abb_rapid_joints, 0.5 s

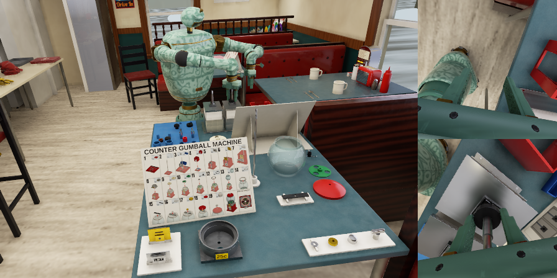R joints 102 7 -104 73 -110 92 -73, 536 -7 176, 0 1 -100, 94 35 1, 41. L joints 74 60 -70 122 118 -117 -20, 413 265 178, 0 0 -100, 87 -49 0, 56. Torso joints 302. Base. Camera 1827 -1095 778, -73 51 -46, 59 81 -4
T_ROB_R: MoveAbsJ [101.7,7.0,-104.2,72.7,-110.4,92.3,-73.4], vmax, fine, tool0;
T_ROB_R: g_MoveTo 40.8;
T_ROB_L: MoveAbsJ [74.2,59.8,-70.0,122.0,118.1,-117.2,-20.3], vmax, fine, tool0;
T_ROB_L: g_MoveTo 55.8;
Set_torso [302.0];
Set_base [0.0,0.0,0.0];

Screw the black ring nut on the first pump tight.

T_ROB_R: MoveAbsJ [97.7,7.5,-97.9,72.4,-118.5,98.2,-7.1], vmax, fine, tool0;
T_ROB_R: g_MoveTo 30.9;
T_ROB_L: MoveAbsJ [74.1,59.8,-70.1,122.0,118.0,-117.1,-20.3], vmax, fine, tool0;
